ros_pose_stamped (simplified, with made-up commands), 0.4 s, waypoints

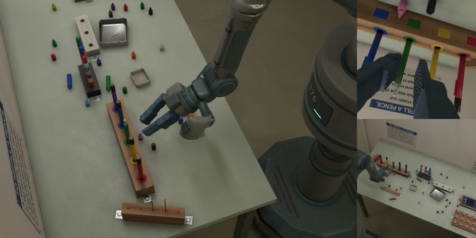R 678 4 117, 83 9 -56, -10 100 1, 22. Base. Camera 755 701 1217, -13 -54 -83, -97 24 -1
pose: {position: {x: 0.6776, y: 0.0038, z: 0.1167}, orientation: {x: -0.041, y: 0.881, z: 0.028, w: 0.470}}
gripper: {position: 0.0220}
base: {forward: 0.0000, left: 0.0000, turn_left: 0.000}

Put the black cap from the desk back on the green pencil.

pose: {position: {x: 0.6706, y: 0.0081, z: 0.0253}, orientation: {x: -0.043, y: 0.882, z: 0.023, w: 0.469}}
base: {forward: 0.0000, left: -0.0001, turn_left: 0.000}
